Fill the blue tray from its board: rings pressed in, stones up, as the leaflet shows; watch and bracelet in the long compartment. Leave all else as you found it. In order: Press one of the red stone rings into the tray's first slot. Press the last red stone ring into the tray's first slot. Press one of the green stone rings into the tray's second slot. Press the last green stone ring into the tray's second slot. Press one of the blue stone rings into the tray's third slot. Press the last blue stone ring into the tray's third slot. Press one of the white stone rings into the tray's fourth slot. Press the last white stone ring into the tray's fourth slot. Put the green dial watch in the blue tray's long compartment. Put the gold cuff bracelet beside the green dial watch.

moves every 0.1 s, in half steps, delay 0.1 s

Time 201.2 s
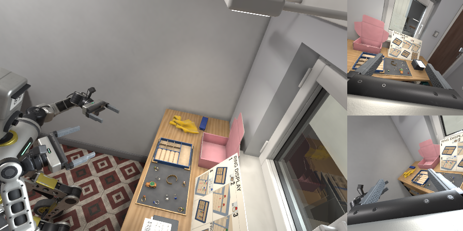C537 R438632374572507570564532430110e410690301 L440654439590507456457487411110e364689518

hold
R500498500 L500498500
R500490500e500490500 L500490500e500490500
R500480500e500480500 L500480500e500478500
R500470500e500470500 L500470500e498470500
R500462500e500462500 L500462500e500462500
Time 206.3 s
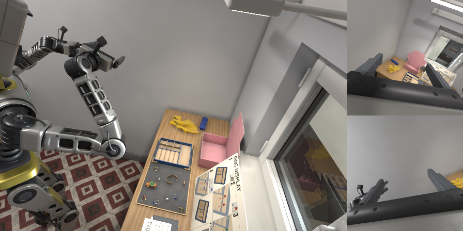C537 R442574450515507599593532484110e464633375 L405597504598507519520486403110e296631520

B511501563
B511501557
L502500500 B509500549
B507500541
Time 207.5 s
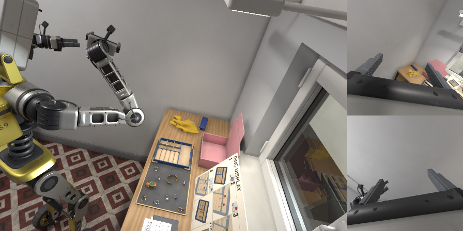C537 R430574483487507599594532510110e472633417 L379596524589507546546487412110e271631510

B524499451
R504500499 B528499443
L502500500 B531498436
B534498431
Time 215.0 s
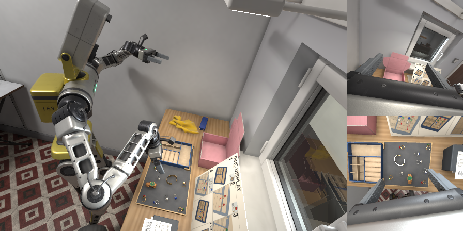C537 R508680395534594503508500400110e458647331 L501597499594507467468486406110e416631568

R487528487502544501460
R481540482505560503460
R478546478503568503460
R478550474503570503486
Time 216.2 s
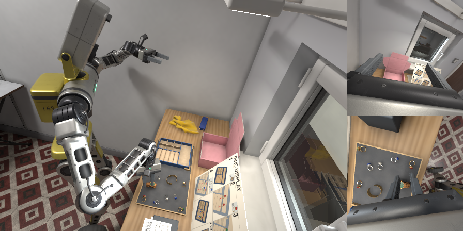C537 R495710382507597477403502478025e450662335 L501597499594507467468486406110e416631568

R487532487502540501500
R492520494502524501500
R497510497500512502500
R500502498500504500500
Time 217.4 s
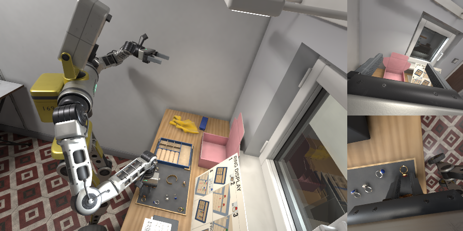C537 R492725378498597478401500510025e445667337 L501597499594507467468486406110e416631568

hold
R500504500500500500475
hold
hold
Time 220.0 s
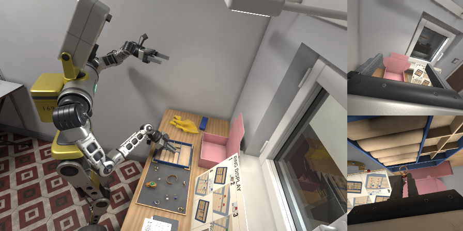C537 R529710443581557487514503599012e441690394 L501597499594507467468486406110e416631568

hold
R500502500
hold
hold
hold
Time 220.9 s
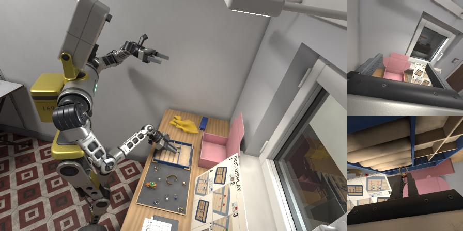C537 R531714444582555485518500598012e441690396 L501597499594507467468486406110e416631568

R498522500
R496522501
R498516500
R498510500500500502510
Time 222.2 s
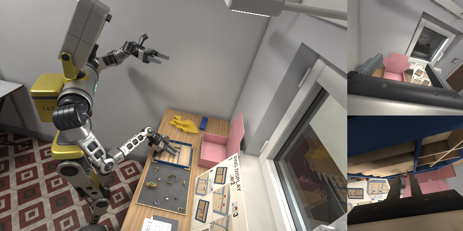C537 R531716444582555485518500598022e440690396 L501597499594507467468486406110e416631568

R506468482489486515500
R511482467480474527500e534492463
R512492456472464537503e548486452
R515498449469458542500e555478452
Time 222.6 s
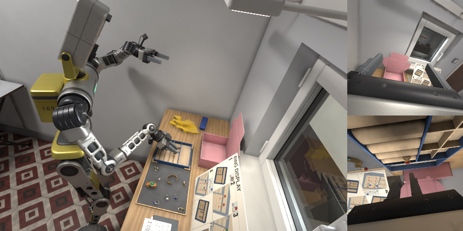C537 R532709440577563490505510599022e444689391 L501597499594507467468486406110e416631568

R516500447467454545500
R516502445465454545500
R514504445466454547500
R514508447466454547500
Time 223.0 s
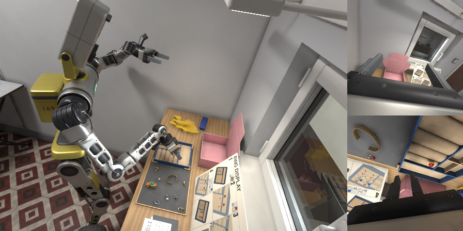C537 R535709429555583494466529589025e457683382 L501597499594507467468486406110e416631568

R514510447466454547500
R516514445466454547500
R516516445465454545500
R514518445465454545500
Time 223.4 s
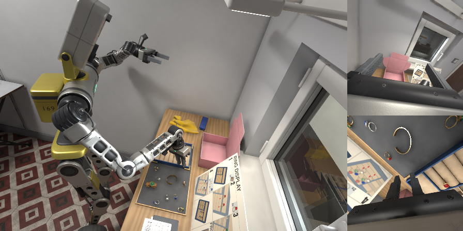C537 R538712417525596485427529562025e470673380 L501597499594507467468486406110e416631568

R514518447467456545500
R513518452470460540500
R513516458473464535500
R509512469481474525500
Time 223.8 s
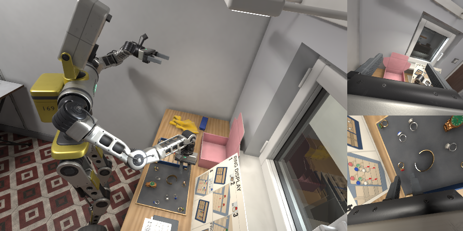C537 R541716405501594466405511528025e480663385 L501597499594507467468486406110e416631568

R504508483487484515500
R502504491494492508500
R501500498
hold
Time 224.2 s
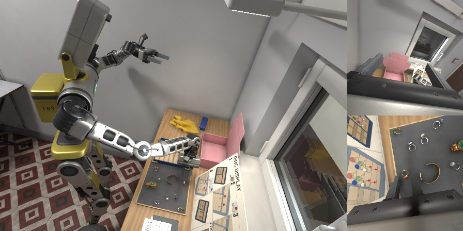C537 R542717400493589456401499514025e483658391 L501597499594507467468486406110e416631568

hold
R500518500
R500534500500500498500
R500536500
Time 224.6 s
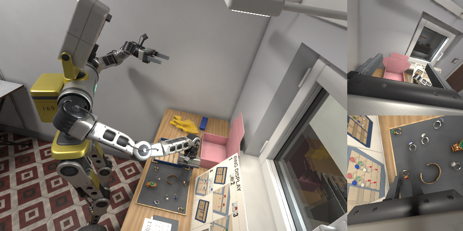C537 R542719400493589456401500514025e483658391 L501597499594507467468486406110e416631568

R500530500
R500520500
R500512502
hold
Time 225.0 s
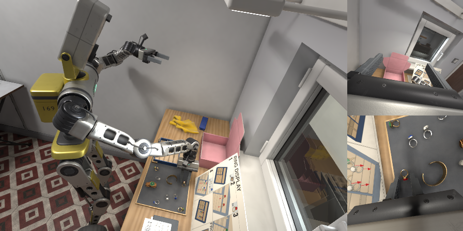C537 R542726400494589455401500514025e483658394 L501597499594507467468486406110e416631568

hold
hold
R500504500502500500475
hold
hold
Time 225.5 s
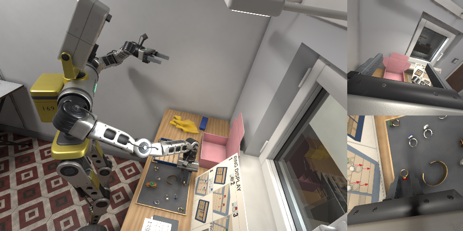C537 R542726400494589455401500514015e483658395 L501597499594507467468486406110e416631568

hold
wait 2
R500472500
R500442500500502498500
R497434507504510493500
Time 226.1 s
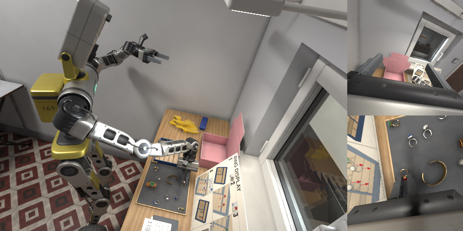C537 R542724400494589456401500514012e483659393 L501597499594507467468486406110e416631568

R492444516513518485500
R486460528520532473500
R482474537528544463500
R478482544533552457500
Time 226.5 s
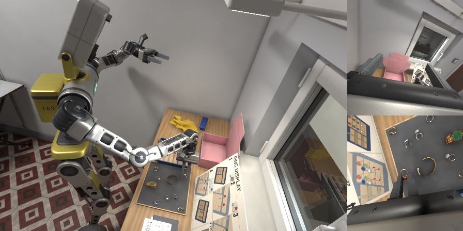C537 R541711404501593464405511528012e480662384 L501597499594507467468486406110e416631568

R478486546536556452500
R478490548536556452500
R478496548536556452500
R477502549536556451500
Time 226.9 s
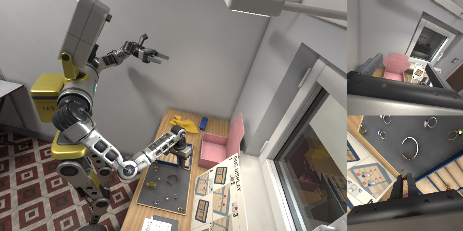C537 R536708414525596485433528568012e469674378 L501597499594507467468486406110e416631568

R477506549536554451500
R478510548536554452500
R478514548536554452500
R480516546533550455500
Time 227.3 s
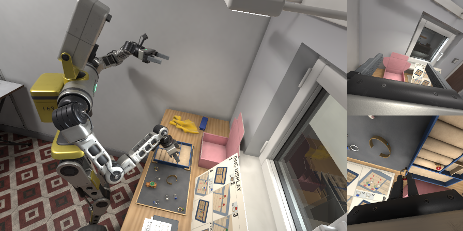C537 R531709425554584492478523595012e453685380 L501597499594507467468486406110e416631568

R482514539528544461500
R488512526520532473500
R492508516512518483500
R496504507504508493500
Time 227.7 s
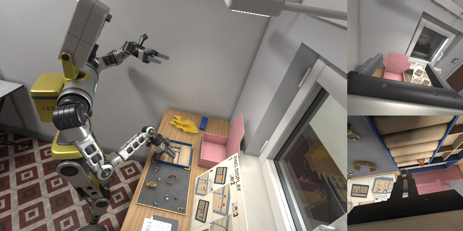C537 R527712433573567487515503599012e440691388 L501597499594507467468486406110e416631568

hold
R502500500500500500500
hold
R500502498
R500514498
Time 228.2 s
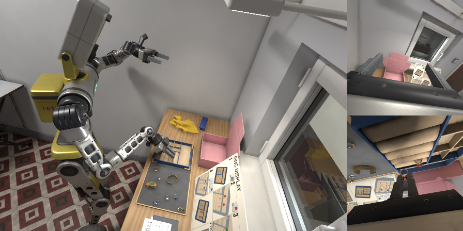C537 R527712434575565486518500598012e439691390 L501597499594507467468486406110e416631568

R502524500
R502526500
R500522500
R498524500e501500494
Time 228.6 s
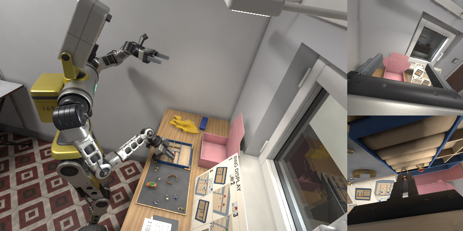C537 R527716434575565486518500598012e438691389 L501597499594507467468486406110e416631568

R500524498500500500510
hold
R500500502
hold
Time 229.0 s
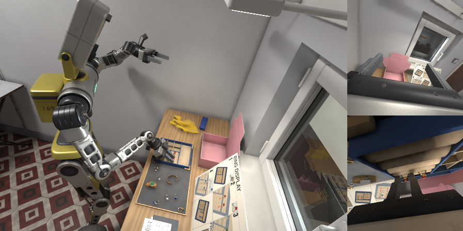C537 R527720434575564486518500598022e438691388 L501597499594507467468486406110e416631568

R499496502
R500498500
hold
hold
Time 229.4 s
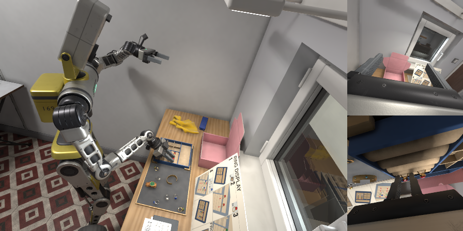C537 R527720434575565486518500598022e438691388 L501597499594507467468486406110e416631568

R500478500
R498460499500500502500
R486458491501504506500
R467466481503510512500
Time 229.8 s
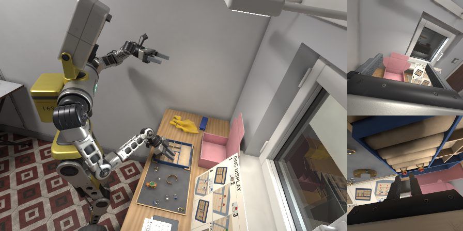C537 R527714434574566486518500598022e438691389 L501597499594507467468486406110e416631568

R441482469507518521500
R422500459508526527508
R418520456509526529500e456508498
R424532458508524527500e457506492
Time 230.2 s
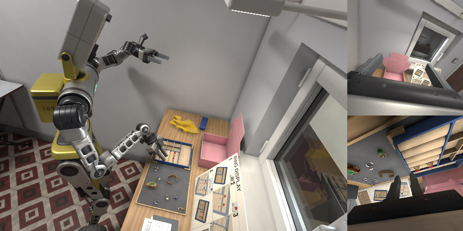C537 R513712427560578480533499595030e432693390 L501597499594507467468486406110e416631568

R445530468505520519500
R465522482503512514500
R484512492
R495504497500502502500
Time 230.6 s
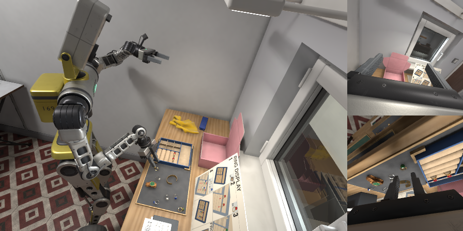C537 R502717421547586478543500590030e425693389 L501597499594507467468486406110e416631568

hold
hold
R502518500500504500500
R502534500500508500500
R500536500500508500500
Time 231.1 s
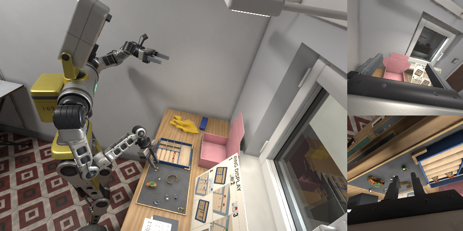C537 R502719421546586477545500589030e424693389 L501597499594507467468486406110e416631568

R500530500500506500500
R500520500
R500510500
R500504500
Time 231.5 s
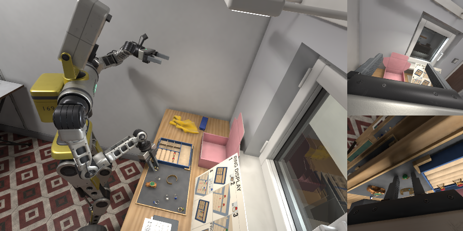C537 R502726421545586475549500587030e423694390 L501597499594507467468486406110e416631568

R500504500
R500504500500500500470
hold
hold
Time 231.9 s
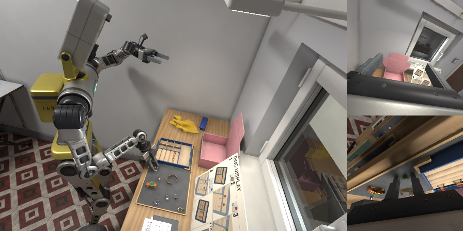C537 R502726421545586475549500587014e423694390 L501597499594507467468486406110e416631568

hold
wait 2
R500472500
R500442500498498500500
R503434503492490502500
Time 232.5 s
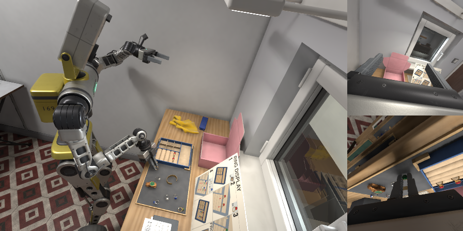C537 R502721421545586475549500587012e423694390 L501597499594507467468486406110e416631568

R506448507485480506500e539496501
R511466512476464510500
R514480515466450512500
R515486519460442514500
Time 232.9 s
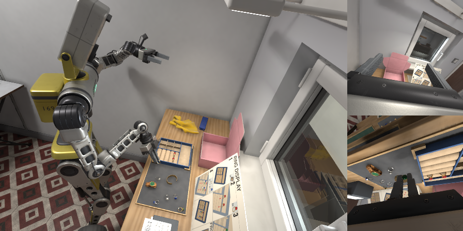C537 R503711423546584472529515595012e430693390 L501597499594507467468486406110e416631568

R517490521458438514500
R517490521457436516500
R515492521457436516500
R517494519458438514500
